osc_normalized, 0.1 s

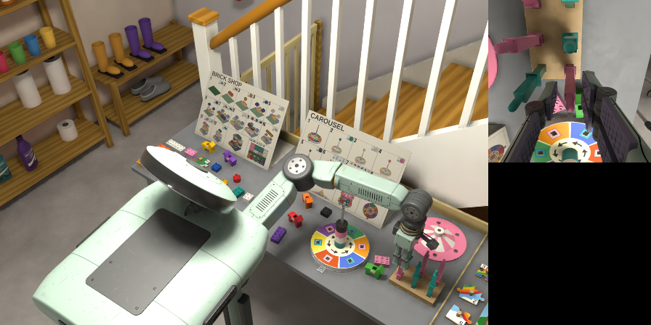R 577 -428 127, 0 1 -100, -99 11 0, 28. Base. Camera -459 -635 1448, 59 45 -67, 56 -82 -6

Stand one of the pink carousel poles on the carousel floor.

[0.002, 0.002, -0.023, 0.000, 0.000, 0.000, 0.64, 0.000, 0.000, 0.000]
